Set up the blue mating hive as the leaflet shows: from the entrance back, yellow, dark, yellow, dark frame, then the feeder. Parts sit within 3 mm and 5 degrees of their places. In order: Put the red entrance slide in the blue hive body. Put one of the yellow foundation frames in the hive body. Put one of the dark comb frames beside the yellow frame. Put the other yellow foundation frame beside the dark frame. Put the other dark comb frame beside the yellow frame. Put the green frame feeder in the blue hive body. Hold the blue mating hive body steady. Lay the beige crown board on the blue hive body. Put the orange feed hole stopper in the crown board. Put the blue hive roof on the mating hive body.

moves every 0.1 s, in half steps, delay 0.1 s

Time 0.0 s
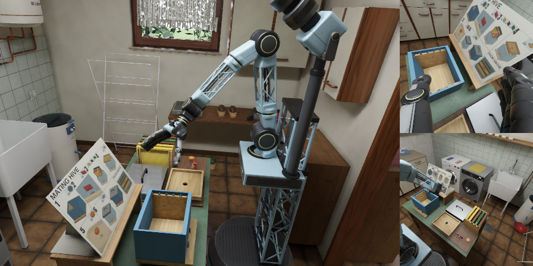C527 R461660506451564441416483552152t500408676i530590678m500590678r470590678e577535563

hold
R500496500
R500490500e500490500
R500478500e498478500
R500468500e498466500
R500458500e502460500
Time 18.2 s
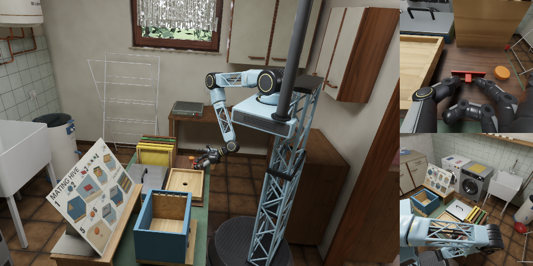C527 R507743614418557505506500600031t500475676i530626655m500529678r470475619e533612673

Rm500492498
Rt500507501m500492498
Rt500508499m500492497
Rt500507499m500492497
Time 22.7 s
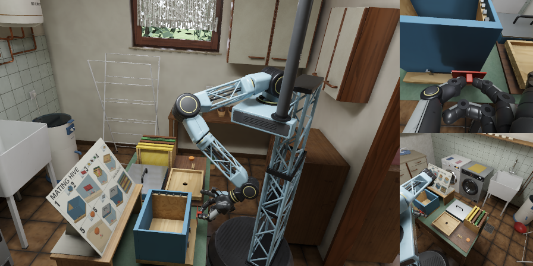C527 R513728478424565506507500600009t500489675i530626655m500521676r470475619e489607520

R487508440500500518500e555488406
R483506445500500510500e537496445
R478506450
R480506459
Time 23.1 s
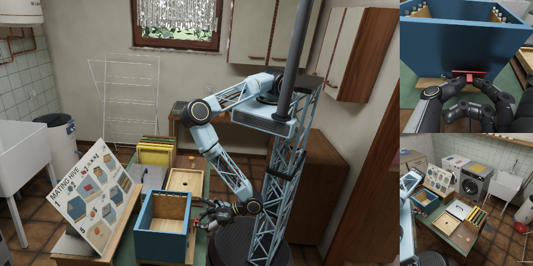C527 R510729466417556506508500600009t500489675i530626655m500521676r470475619e500606501

R485504466
R492502480
R496500491
R498500498500500498500
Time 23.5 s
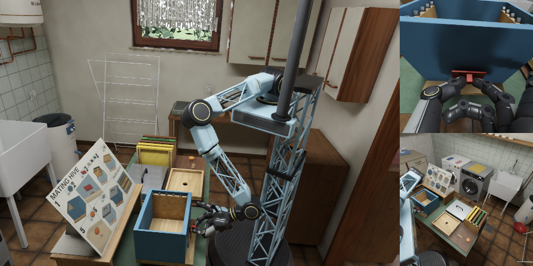C527 R507730460417556506508500600009t500489675i530626655m500521676r470475619e502606499

hold
hold
hold
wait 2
R498502500500500502500
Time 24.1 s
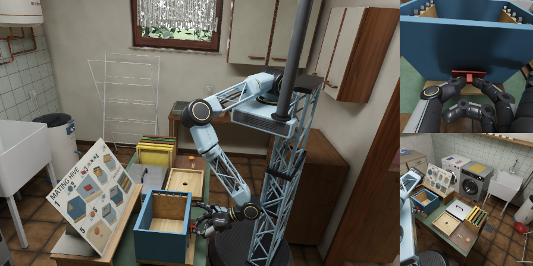C527 R507730459418557506508500600009t500489675i530626655m500521676r470475619e501606500

R495502497497502503500
R493504494497504503500
R493502494497504503500
R493504496499504504500
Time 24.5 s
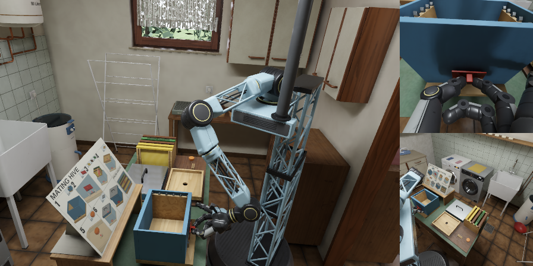C527 R506731459417555507510502600009t500489675i530626655m500521676r470475619e502607499

R493504496499504506500
R495506497e508502490
R498506500e512492482
R500508500t500496502e513486478
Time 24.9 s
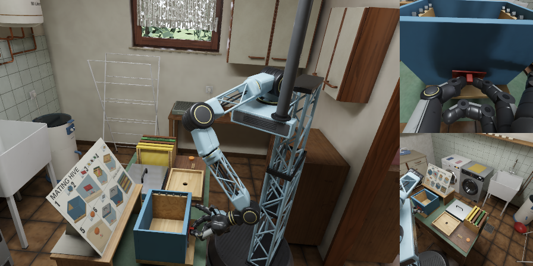C527 R505732458416553508512503599009t500489675i530626655m500521676r470475619e503608498

R500508500t500494503e513488480
R500506502t500494503e506492489
R499502504498500498500t500497502e500494498
R496502507t500500501
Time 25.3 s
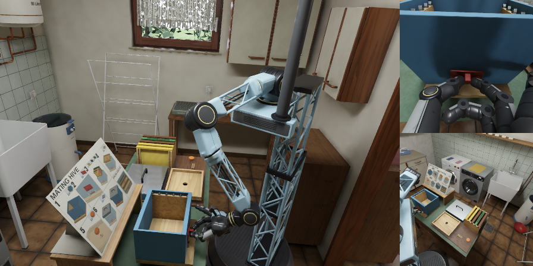C527 R505733458416553508511503599010t500484677i530626655m500518676r470475619e506606494

R496502507t500503500
R500500500500500500500
hold
hold
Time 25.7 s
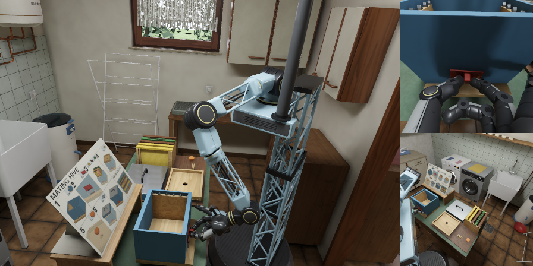C527 R505733458416554507511504599010t500484678i530626655m500517675r470475619e505606494

Rt500506496
Rt500507496
Rt500508496
Rt500510495
R500496498504500499500t500512495
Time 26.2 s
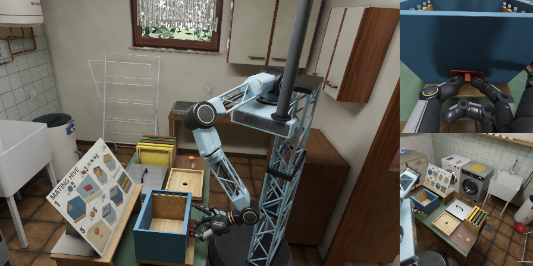C527 R505733458416554507511503599010t500485676i530626655m500518675r470475619e505606494

R500492498507500497500t500513494
R503488497509502496500
R503486497511502494500
R503488497509502496500
